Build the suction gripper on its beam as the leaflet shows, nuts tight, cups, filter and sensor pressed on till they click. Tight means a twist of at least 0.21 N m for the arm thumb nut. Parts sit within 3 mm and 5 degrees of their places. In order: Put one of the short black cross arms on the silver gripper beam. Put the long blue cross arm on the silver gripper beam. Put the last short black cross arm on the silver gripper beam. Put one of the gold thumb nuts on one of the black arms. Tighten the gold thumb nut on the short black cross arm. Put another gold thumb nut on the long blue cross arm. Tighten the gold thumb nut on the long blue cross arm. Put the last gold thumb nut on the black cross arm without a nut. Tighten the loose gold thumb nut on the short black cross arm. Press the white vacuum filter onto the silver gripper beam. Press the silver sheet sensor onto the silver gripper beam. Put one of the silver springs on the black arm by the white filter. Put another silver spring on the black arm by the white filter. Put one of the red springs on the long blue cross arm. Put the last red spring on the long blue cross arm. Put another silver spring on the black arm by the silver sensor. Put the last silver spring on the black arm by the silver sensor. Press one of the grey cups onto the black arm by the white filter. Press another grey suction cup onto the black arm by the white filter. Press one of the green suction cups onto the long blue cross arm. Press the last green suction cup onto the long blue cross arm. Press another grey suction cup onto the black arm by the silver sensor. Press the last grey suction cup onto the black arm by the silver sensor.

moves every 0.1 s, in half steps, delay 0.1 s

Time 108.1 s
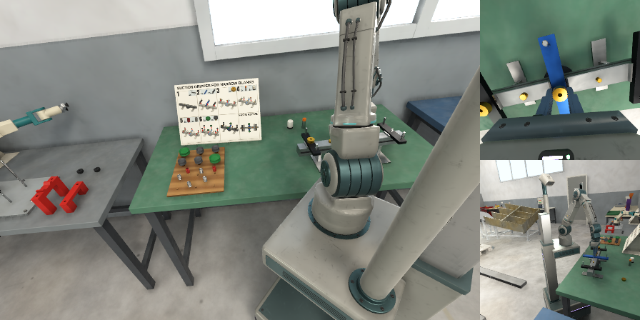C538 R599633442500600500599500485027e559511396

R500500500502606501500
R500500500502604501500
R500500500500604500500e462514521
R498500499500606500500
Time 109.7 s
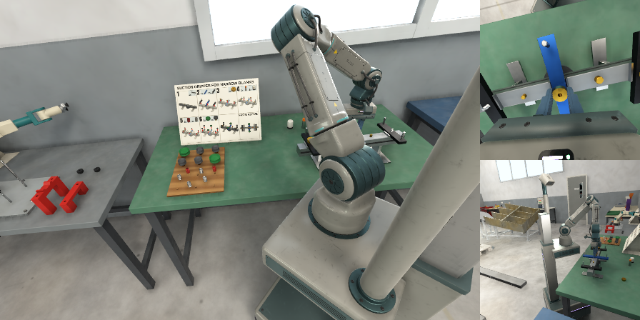C538 R599633443500600500401500516027e529530414

hold
hold
hold
R496500498500498500515
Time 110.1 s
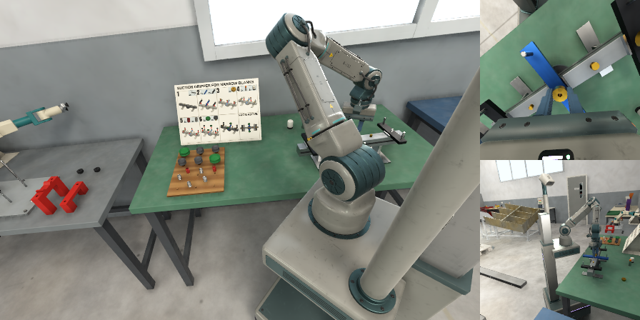C538 R599633443500600500409500542027e526533416

R496500498500498500513
hold
R503502499500500500500
R503502499500476500500
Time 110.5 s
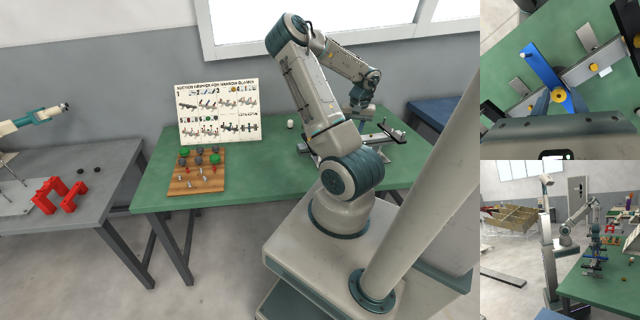C538 R599633443500600500409500541040e526533416

R500500500500434500500
R500498500500406500500
R500498500500396500500
R500500500500394500500e534468477
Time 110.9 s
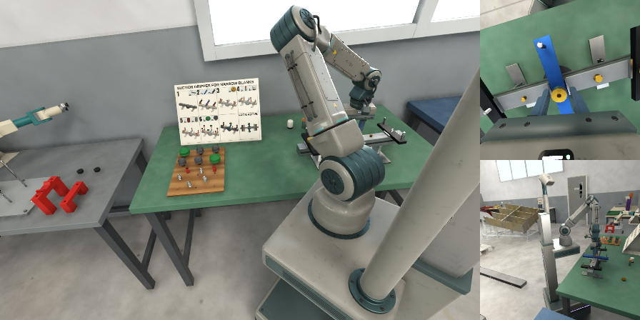C538 R599634443500600500400500502040e530528413

R502500501500394500500
R500500500500396500500
R501498498500396500500
R501498498500396500500
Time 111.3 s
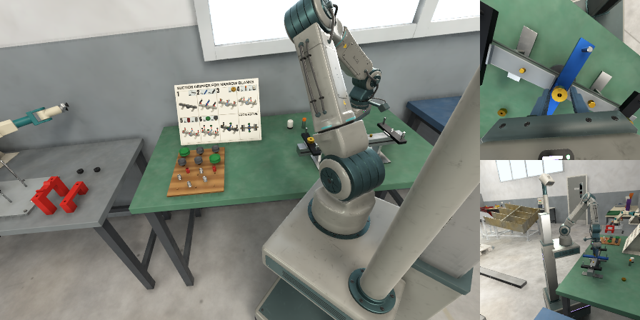C538 R599634443500600500422500437040e538521408

R500500500500396500500
R500500500500394500500
R500500500500394500500
R500500500500396500500
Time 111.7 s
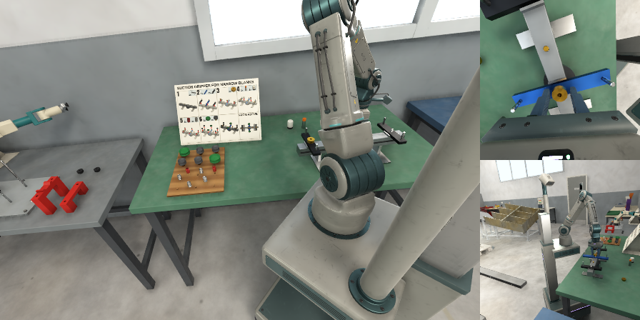C538 R599634442500600500499500400040e547516403

R500500500500396500500
R500498500500396500500
R500498500500396500500
R500500500500394500500
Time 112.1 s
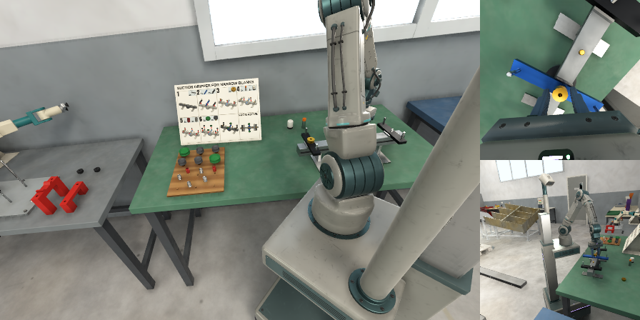C538 R599634442500600500563500422040e554513399

R500500500500394500500
R500500500500396500500
R500500500500396500500
R500500500500396500500
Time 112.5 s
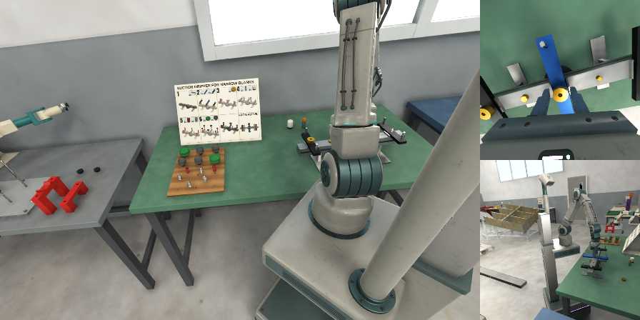C538 R599634443500600500600500490040e561511395

R502498501500396500500
R500498500501394498500
R500500500501394498500
R501500498500396500500
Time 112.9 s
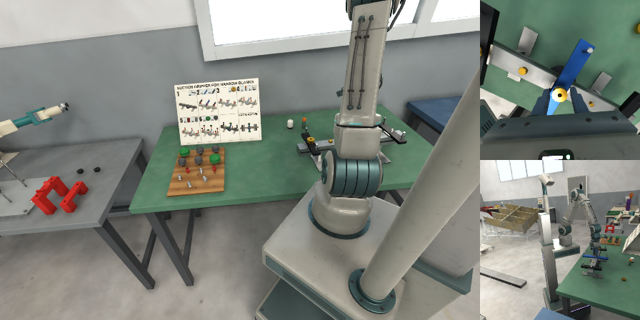C538 R599633443500600500571500571040e566510392

R500500500500396500500
R500500500500396500500
R500500500500394500500
R500500500500418500500
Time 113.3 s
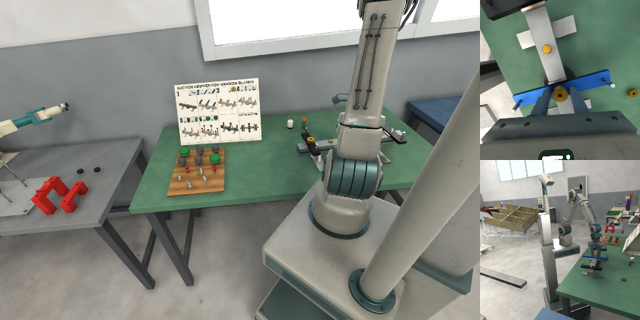C538 R599634443500600500500500600040e571510390

R500500500500460500500
hold
hold
hold
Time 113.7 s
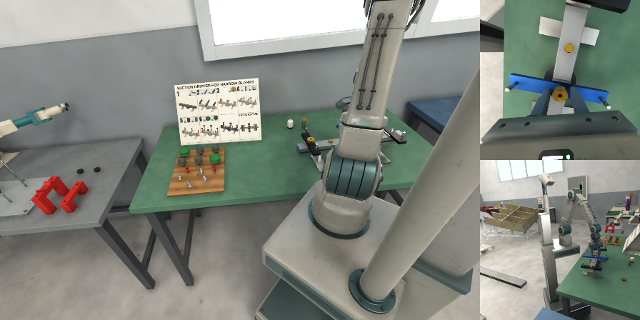C538 R599634443500600500463500593040e573510389

R500500500500502500460
hold
hold
hold
R500500500500522500500
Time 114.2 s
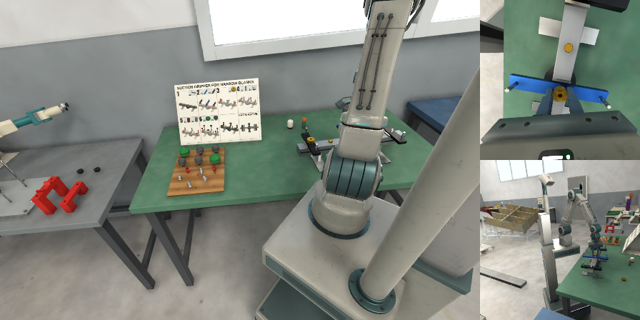C538 R599634443500600500464500593027e573510389

R500500500500564500500e479500510
R500500500500596500500
R500500500500604500500
R500500500500604500500
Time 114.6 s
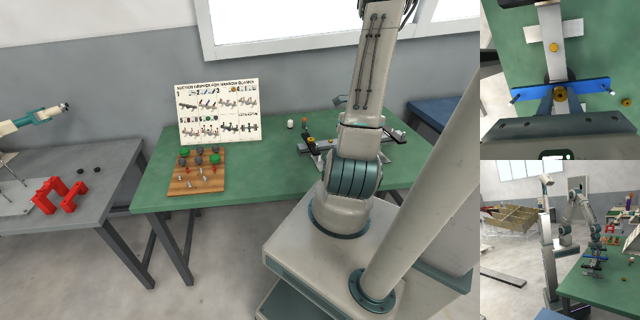C538 R599634443500600500504500600027e570510391

R500500500500606500500
R500500500500606500500
R500500500500604500500
R500500500500604500500
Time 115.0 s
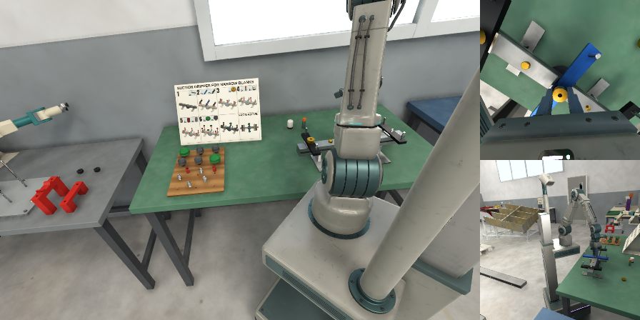C538 R599634443500600500574500568027e565510393

R500500500500606500500
R500500500500606500500
R500500500500604500500
R500500500500604500500
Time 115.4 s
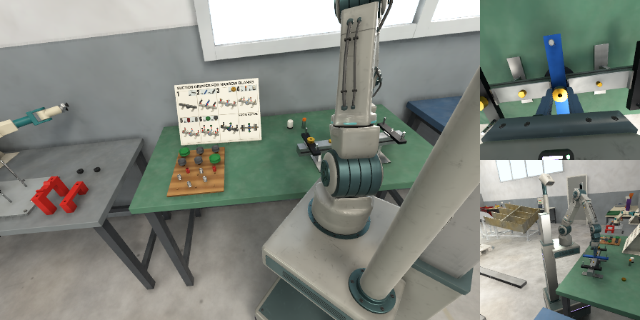C538 R599634443500600500600500495027e560511396

R498500499502606501500
R498500499502606501500
R498500499500604500500e463512520
R498500499500604500500
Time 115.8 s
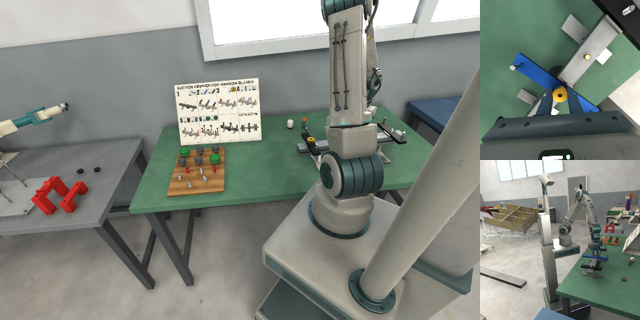C538 R599634443500600500567500426027e554513399

R498500499500606500500
R498500499502606501500
R498500499502604501500
R498500499500604500500
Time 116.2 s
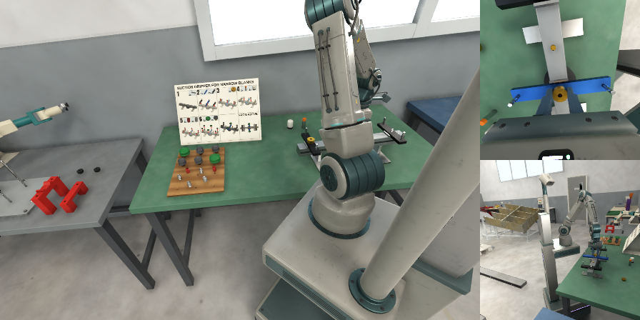C538 R599634443500600500495500400027e546516403

R498500499500606500500
R498500499500606500500
R498500499500604500500e458532526
R498500499500604500500
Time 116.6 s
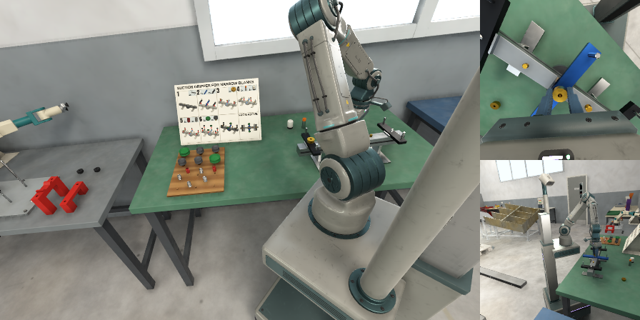C538 R599634443500600500425500433027e538521408

R498500499500606500500
R498500499500606500500
R498500499500604500500
R498500499500580500500
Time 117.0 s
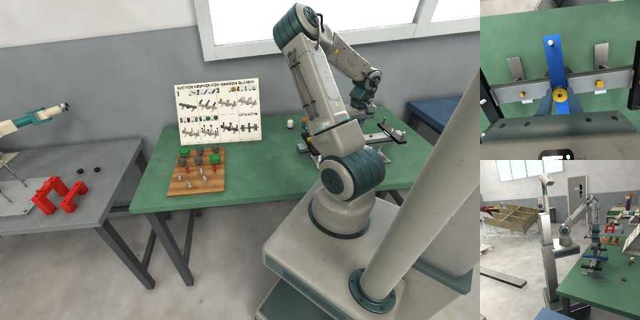C538 R599634442500600500400500496027e530529414

R498500499500540500500
hold
hold
R498500499500498500514
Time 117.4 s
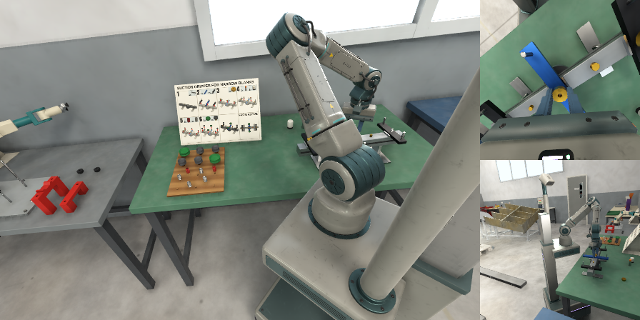C538 R599634443500600500409500542027e526533416

R498500499500498500513
R500500500
hold
R500500500500492500500
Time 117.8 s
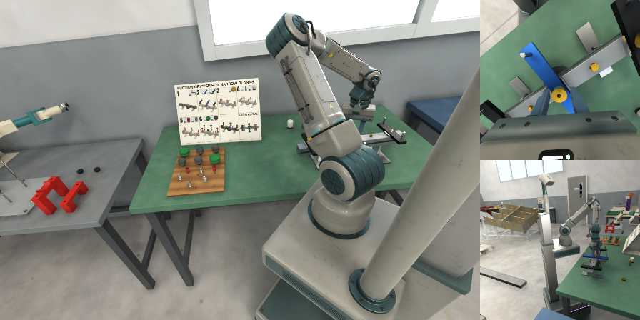C538 R599634443500600500409500542040e526533416

R500500500500456500500e511488492
R501500498500418500500
R500500500500398500500
R501500498500394500500
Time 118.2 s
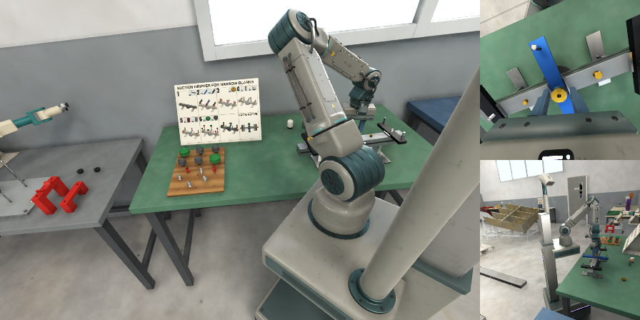C538 R599634443500600500401500511040e529530414

R500500500500396500500
R500498500500396500500
R500498500500396500500
R500500500500394500500
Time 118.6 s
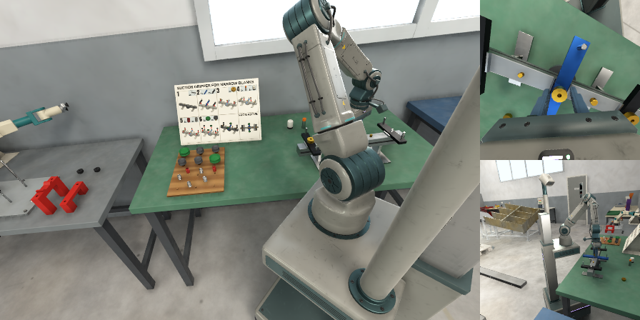C538 R599634442500600500422500438040e537522409

R500500500500394500500e535478479
R500498500500396500500
R500500500500396500500
R502500501500396500500
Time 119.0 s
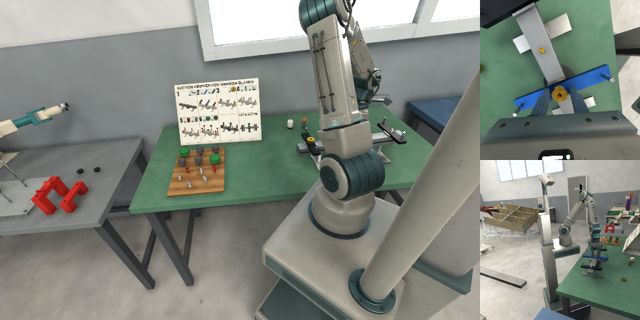C538 R599634442500600500489500401040e545517404

R500500500500396500500
R500498500500394500500
R500498500500394500500
R500500500500396500500
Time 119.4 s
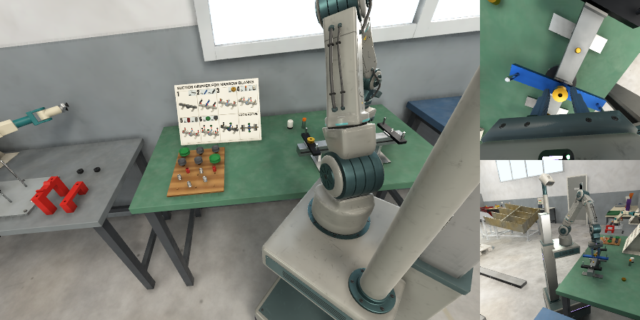C538 R599634443500600500563500422040e553513399

R500500500500396500500
R501500498500396500500
R500500500500396500500
R500500500498396499500
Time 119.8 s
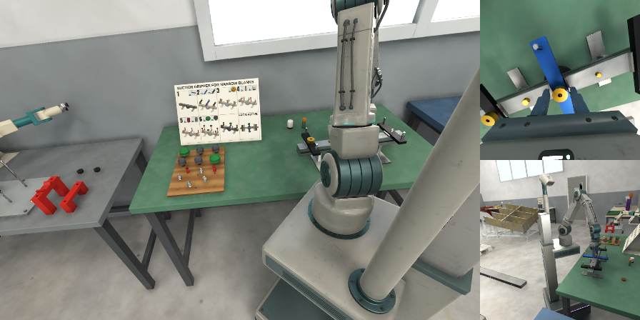C538 R599634443500600500599500490040e560511396

R500498500500394500500
R500498500500394500500
R501500498501396498500
R500500500501396498500
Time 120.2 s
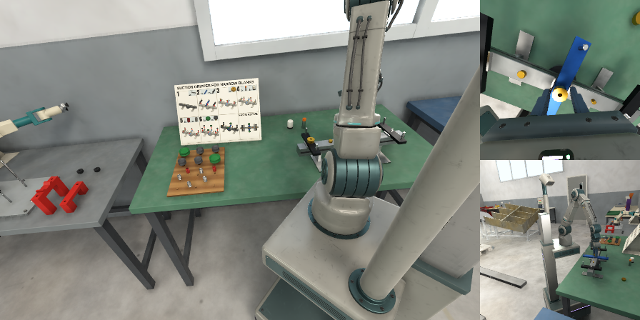C538 R599634442500600500577500563040e565510393

R500500500500396500500
R500500500500396500500
R500500500500396500500
R500500500500402500500
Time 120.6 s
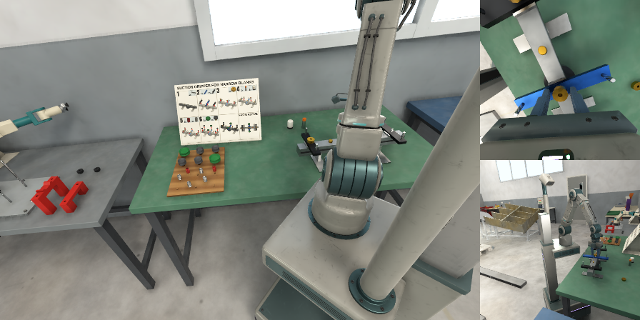C538 R599634442500600500510500599040e570510390

R500500500500438500500
R500500500500478500500
hold
hold
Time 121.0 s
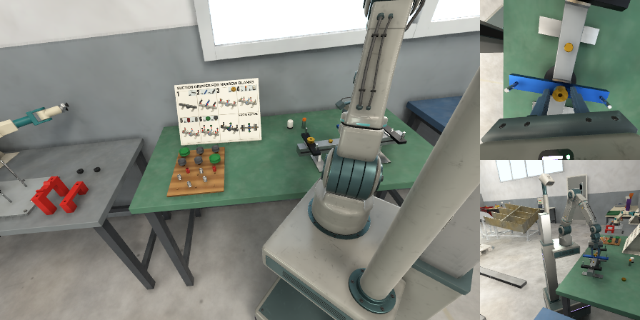C538 R599634443500600500464500593040e573510389

R500500500500500500460
hold
hold
hold
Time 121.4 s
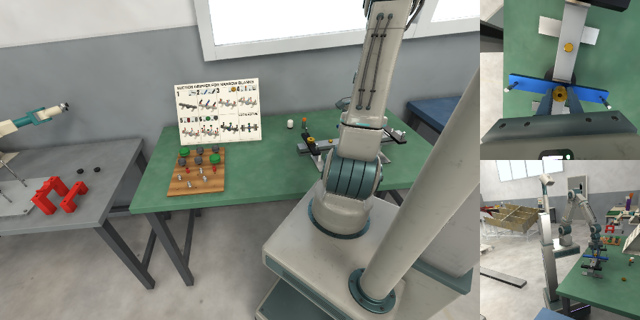C538 R599634443500600500463500593027e573510389

R500500500500524500500
R500500500500566500500
R500500500500596500500
R500500500500604500500
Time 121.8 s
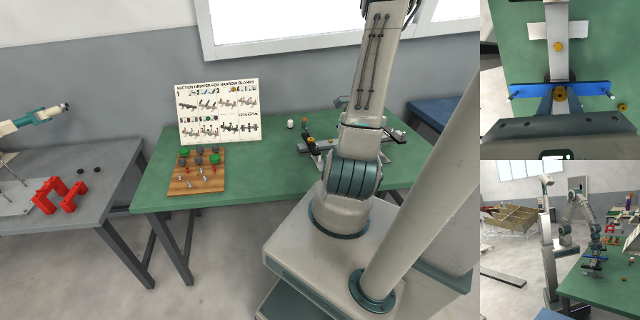C538 R599634443500600500495500600027e572510390

R500500500500604500500e470502514
R500500500500606500500
R500500500500606500500
R500500500502604501500
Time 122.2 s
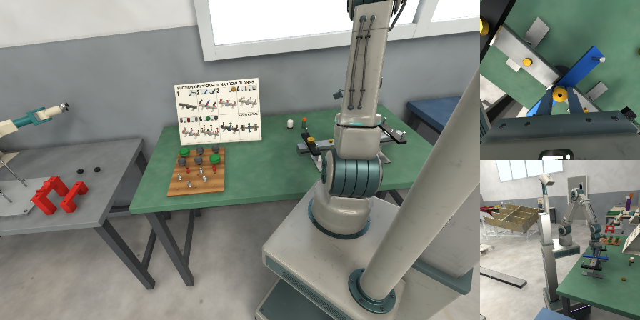C538 R599634443500600500567500574027e566510393

R500500500502604501500
R500500500500606500500
R500500500500606500500
R500500500502604501500
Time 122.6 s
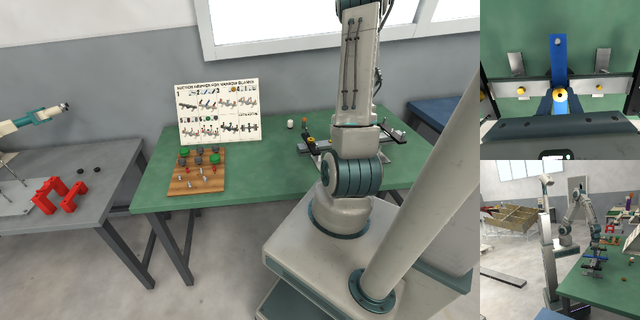C538 R599634442500600500600500505027e561511395

R500500500500604500500
R500500500500604500500
R500500500500606500500
R500500500500606500500
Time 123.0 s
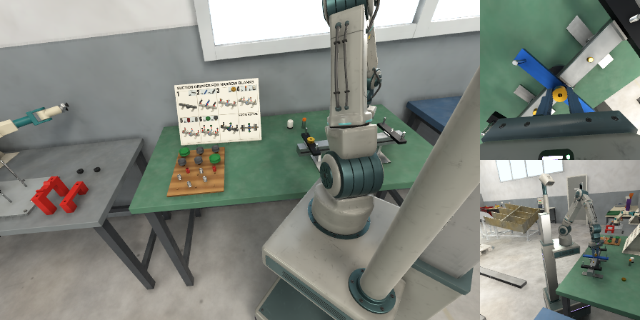C538 R599634443500600500574500433027e555513398

R500500500500604500500e463514520
R500500500500604500500
R500500500500606500500
R500500500500606500500
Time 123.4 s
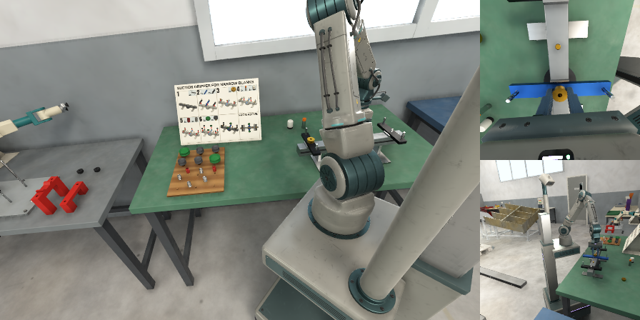C538 R599634443500600500505500400027e548516402

R500500500500604500500
R500500500500604500500
R500500500500604500500
R500500500500604500500e457532528
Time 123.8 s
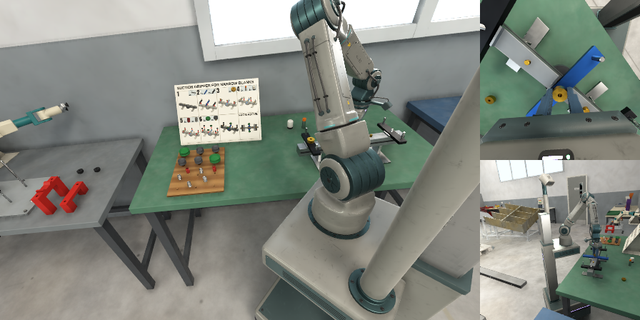C538 R599634443500600500433500426027e540520407

R500500500500606500500
R500500500500606500500
R498500499500604500500
R498500499500604500500
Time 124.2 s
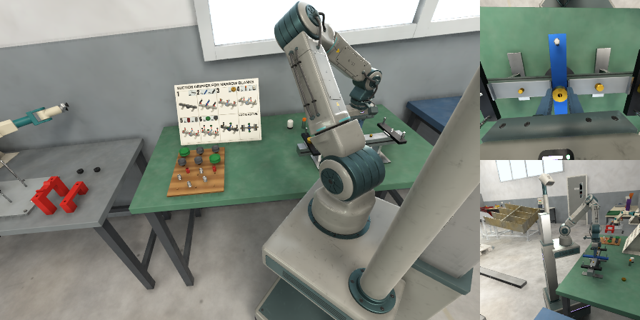C538 R599634443500600500400500496027e532527413

R498500499500582500500
R498500499500540500500
hold
hold
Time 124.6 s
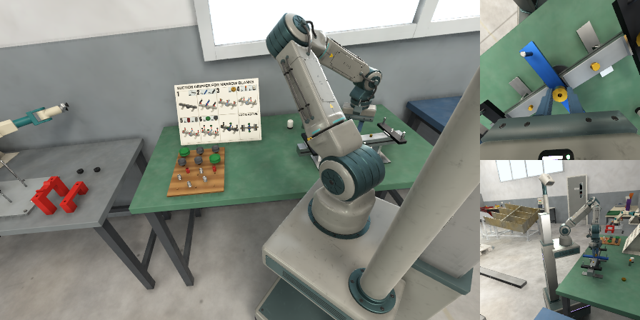C538 R599634443500600500409500542027e527533416

R498500499500500500515
R498500499500500500513
hold
hold
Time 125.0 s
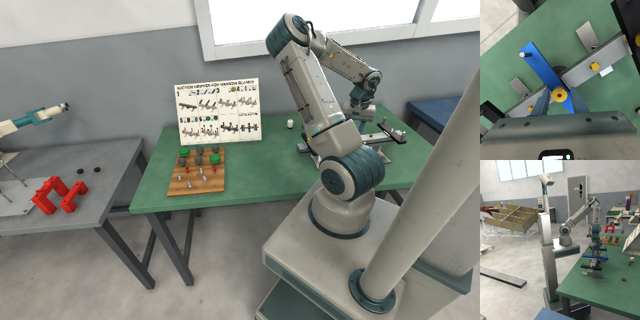C538 R599634443500600500409500542040e526533416

R501500498500492500500
R501500498500456500500
R500500500500416500500
R502500501500398500500e530468479
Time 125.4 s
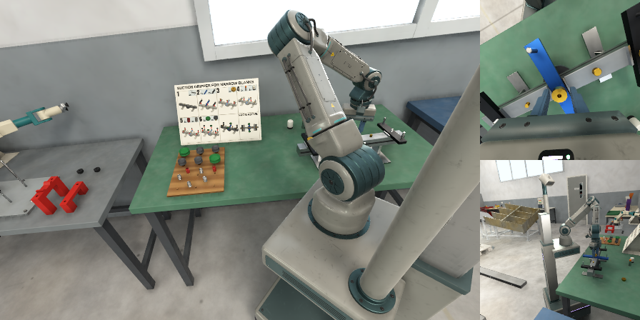C538 R599634442500600500402500521040e528531415

R500500500500394500500
R500500500500394500500
R501498498500396500500
R500498500501396498500
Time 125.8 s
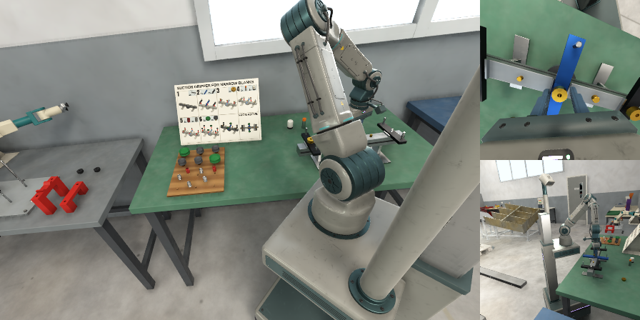C538 R599634442500600500416500445040e535524410

R500500500501396498500
R500500500500394500500
R502500501500394500500
R500500500500396500500
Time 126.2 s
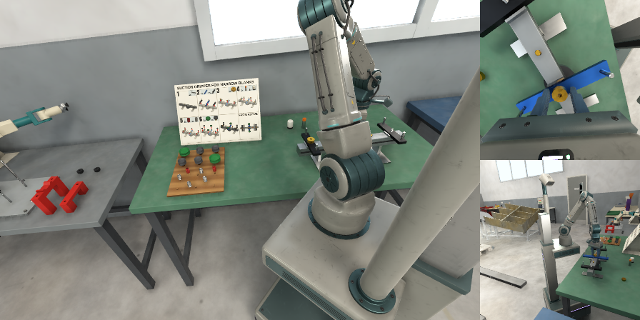C538 R599634442500600500470500405040e544518405

R500498500500396500500
R500498500500396500500
R500500500500396500500
R500500500500396500500
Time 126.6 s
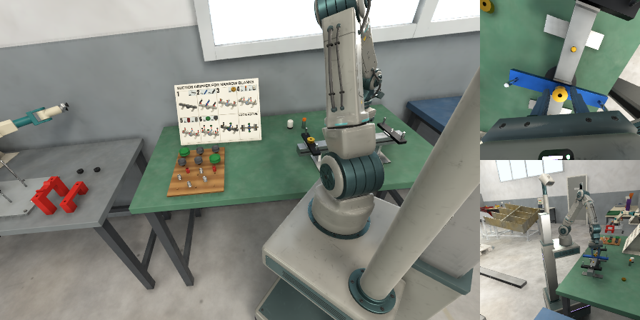C538 R599634443500600500546500411040e552514400

R500500500498396499500
R500500500498394499500
R500500500500394500500
R500498500502396501500
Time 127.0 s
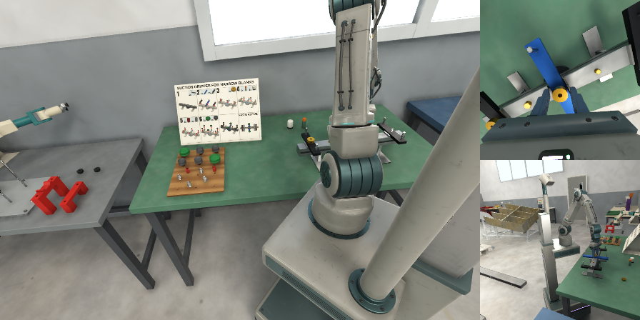C538 R599634443500600499598500480040e558512397

R501498498500396500500
R500500500500396500500
R500500500500396500500
R500500500501396498500
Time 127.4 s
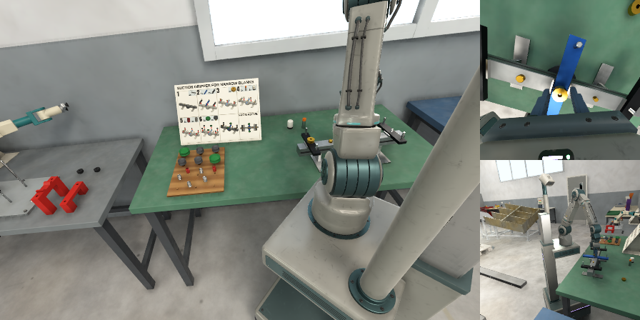C538 R599634443500600500584500555040e564511394

R500500500501396498500
R500500500500394500500
R500500500500394500500
R500500500500396500500
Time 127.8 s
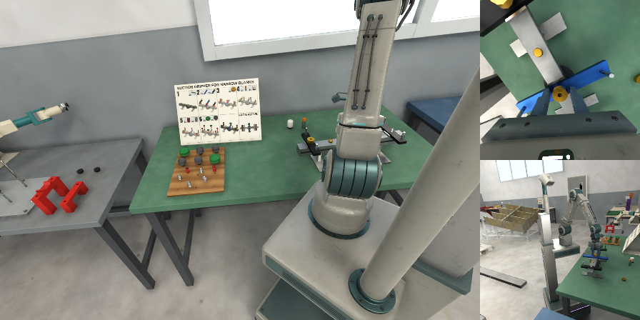C538 R599634443500600500520500598040e569510391

R500500500500404500500e514500494
R500500500500438500500
hold
hold
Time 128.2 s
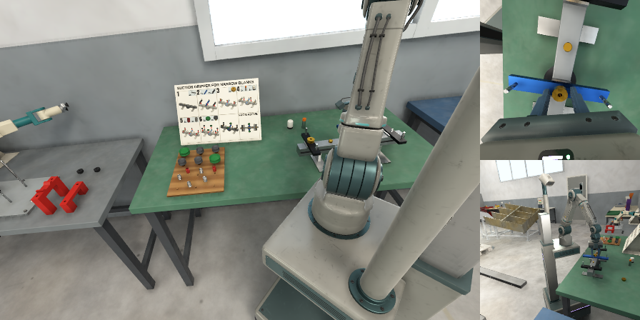C538 R599634443500600500464500593040e573510390

hold
R500500500500500500460
hold
hold
hold
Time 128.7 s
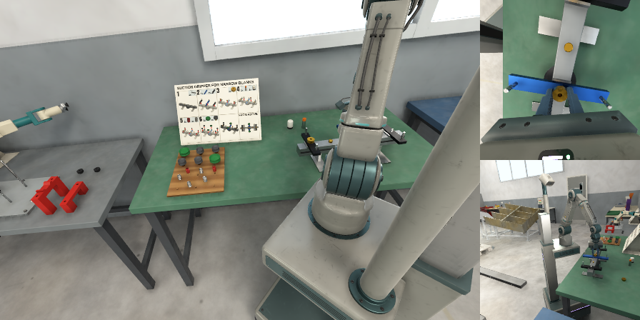C538 R599634443500600500464500593027e573510390

R500500500500524500500
R500500500500566500500
R500500500500596500500
R500500500500604500500
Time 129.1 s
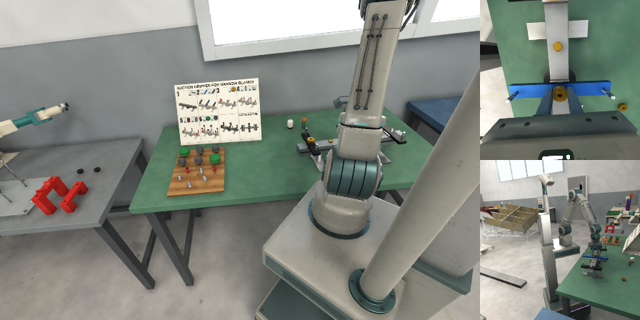C538 R599634443500600500495500600027e571510390

R500500500500604500500
R500500500500604500500
R500500500500606500500
R500500500500606500500
